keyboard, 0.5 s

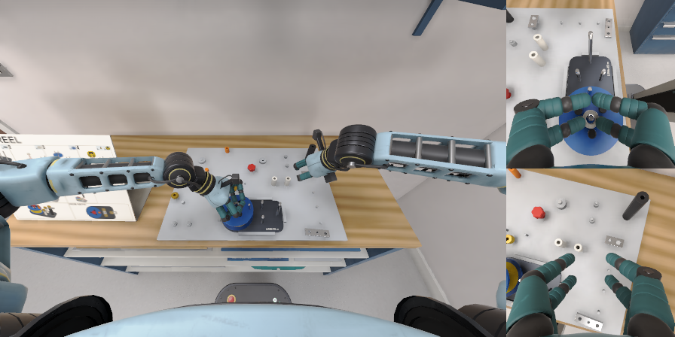R 178 438 334, -12 90 41, 97 1 26, 42, tips 19 -29 131, 19 29 131, -19 29 131, -19 -29 131. L -34 483 239, 63 78 -1, -1 -1 -100, 0, tips 19 9 107, 19 -7 105, -19 -14 109, -19 14 109. Base. Head 0 52. Camera 581, 0 78 62, 100 0 0

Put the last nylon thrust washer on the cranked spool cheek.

R> x1 L> d2 f7
